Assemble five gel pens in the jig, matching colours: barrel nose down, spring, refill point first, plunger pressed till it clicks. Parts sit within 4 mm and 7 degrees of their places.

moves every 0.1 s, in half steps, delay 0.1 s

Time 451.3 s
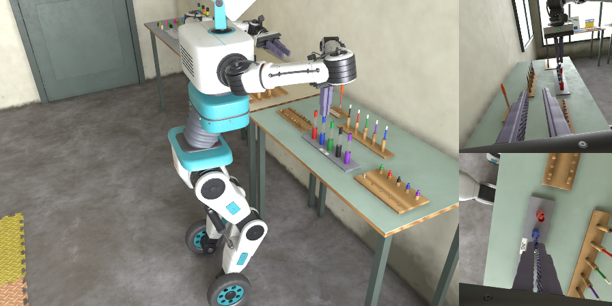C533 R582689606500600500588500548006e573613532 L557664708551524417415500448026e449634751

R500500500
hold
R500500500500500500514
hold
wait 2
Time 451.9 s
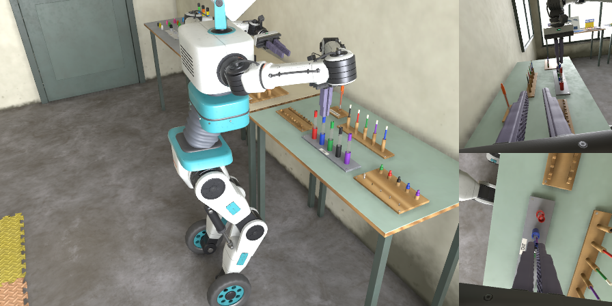C533 R582689606500600500588500548020e573613532 L557664708551524417415500448026e449634751

hold
hold
R500496498
R504482490
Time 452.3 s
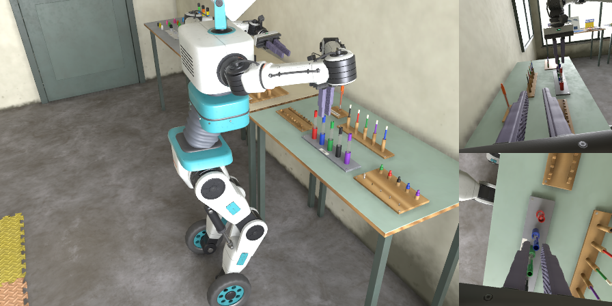C533 R582689605500600500588500548020e573613532 L557664708551524417415500448026e449634751

R512468474
R527470438
R541482401e457508421
R548492383e449516415
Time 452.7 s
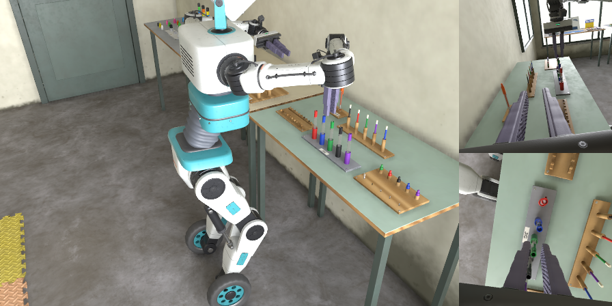C533 R588683593500600500588500548020e567613520 L557664708551524417415500448026e449634751

R550498379e445522419
R550504377e447522433
R550512379
R548532385
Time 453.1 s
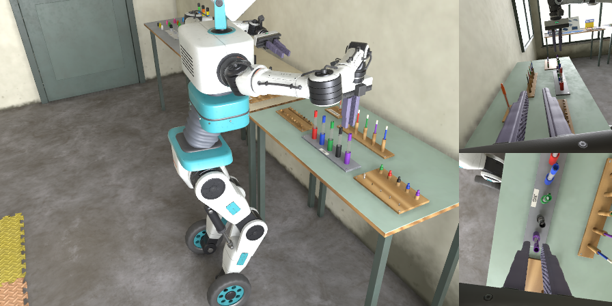C533 R600685563500600501588500548020e555618505 L557664708551524417415500448026e449634751

R545556395
R535586416
R525606440
R516606464
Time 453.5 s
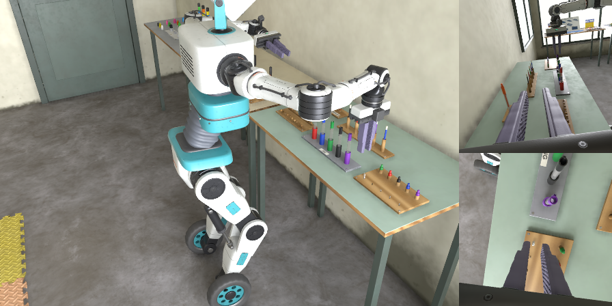C533 R607701547499600500588500548020e550625499 L557664708551524417415500448026e449634751

R508594484500498498500
R502570496e506510506
R502546500e508504506
R500522502e504500504
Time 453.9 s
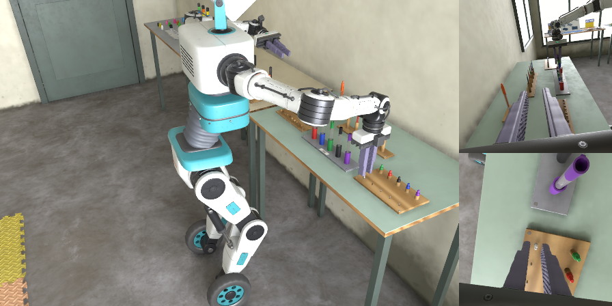C533 R608717545500600500587500549020e551628500 L557664708551524417415500448026e449634751

hold
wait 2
R500500500500500500487
hold
hold
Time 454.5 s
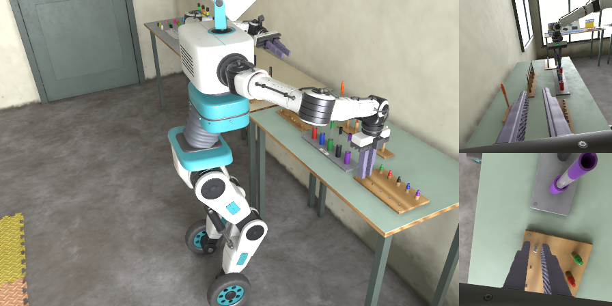C533 R608718545500600500587500549020e552628500 L557664708551524417415500448026e449634751

hold
R500496500
R500476500
R500450502500500500497
